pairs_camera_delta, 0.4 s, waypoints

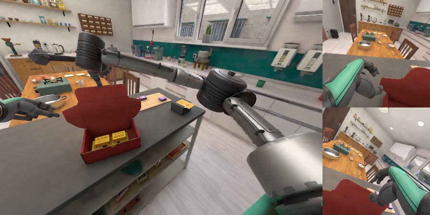R -251 -113 439, -26 48 84, -30 -86 41, 36, tips 15 21 124, 24 72 125, 6 72 125, -10 40 66, -22 40 59. L -415 17 409, 36 31 88, 82 35 -46, 35, tips 15 -22 125, 23 -72 125, 6 -72 125, -10 -40 66, -21 -39 59. Base. Head -25 25. Camera 460, 6 -85 -53

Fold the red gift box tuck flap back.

R: position x=+0 y=+0 z=-1 rotation rx=+0.3 ry=+0.0 rz=+0.2 grip=-1 thumb thumb_x=+0 thumb_y=+0 thumb_z=+0 index index_x=+1 index_y=+0 index_z=+0 middle middle_x=+0 middle_y=+0 middle_z=+0 ring ring_x=+0 ring_y=+0 ring_z=+0 little little_x=+0 little_y=+0 little_z=+0 | L: position x=+0 y=+0 z=-1 rotation rx=+0.1 ry=+0.0 rz=+0.0 grip=-1 thumb thumb_x=+0 thumb_y=+0 thumb_z=+0 index index_x=+0 index_y=+0 index_z=+0 middle middle_x=+1 middle_y=+0 middle_z=+0 ring ring_x=+0 ring_y=+0 ring_z=-1 little little_x=+0 little_y=+0 little_z=+0 | base forward=+0 left=+0 turn_left=+0.0
